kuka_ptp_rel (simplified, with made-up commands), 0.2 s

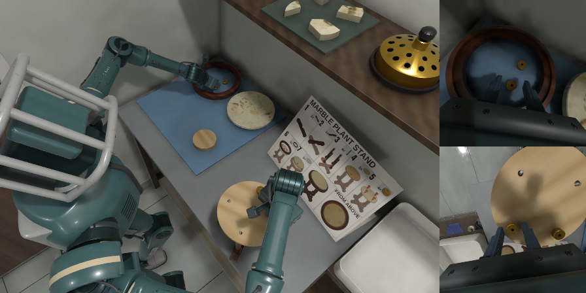R joints 98 37 -90 90 -83 96 -148, 497 -172 236, -1 -1 -100, -37 93 -1, 38. L joints 91 67 -126 77 49 -34 -101, 549 575 49, 54 37 -76, 57 -82 0, 44. Torso joints 403. Base. Camera 257 -426 1073, 17 53 -83, 95 -31 -1

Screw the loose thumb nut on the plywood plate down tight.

R: PTP_REL {A1 -0.26, A2 0.20, A3 -0.12, A4 0.37, A5 -0.19, A6 -0.27, A7 0.12}
R: GRIP(18.7)
L: PTP_REL {A1 -2.57, A2 -1.66, A3 0.20, A4 -2.29, A5 -1.12, A6 1.76, A7 2.11}
